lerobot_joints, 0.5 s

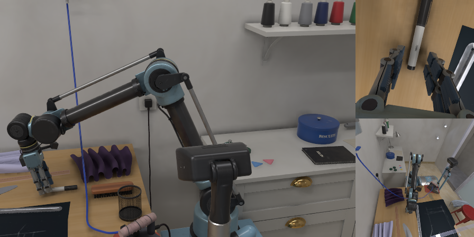R joints -76 24 115 -4 102 -14, 428 630 836, 0 -21 -98, -100 1 0, 46. Camera -948 436 1636, 90 -21 -37, -22 -97 1
{"j1.pos": -76.1, "j2.pos": 24.1, "j3.pos": 115.0, "j4.pos": -3.7, "j5.pos": 101.8, "j6.pos": -13.9, "grip.pos": 39}

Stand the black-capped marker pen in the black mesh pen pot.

{"j1.pos": -76.1, "j2.pos": 24.8, "j3.pos": 116.5, "j4.pos": -3.7, "j5.pos": 101.8, "j6.pos": -13.9, "grip.pos": 39}
